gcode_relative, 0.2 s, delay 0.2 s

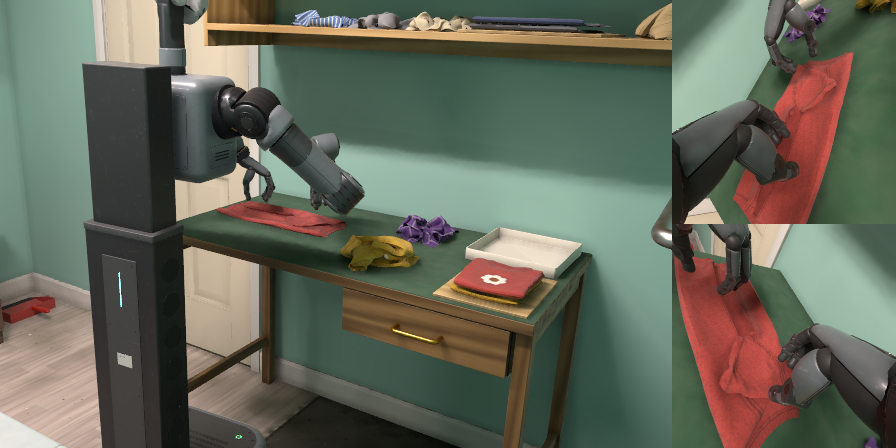R 553 -151 80, -9 -1 -100, 88 48 -8, 40, tips 17 19 124, 26 75 125, 6 75 125, -15 75 121. L 527 54 79, -6 4 -100, -68 73 7, 40, tips 17 -19 124, 26 -75 125, 6 -75 125, -15 -75 121. Base. Camera -1280 -1093 637, 86 41 -29, 44 -90 3

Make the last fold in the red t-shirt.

T1 G91 G1 X10.3 Y-9.1 Z0.6 A0.1 B-2.0 C6.5 S39.5
T2 G91 G1 X-5.8 Y-15.6 Z1.2 A-0.7 B-1.2 C-4.7 S39.6
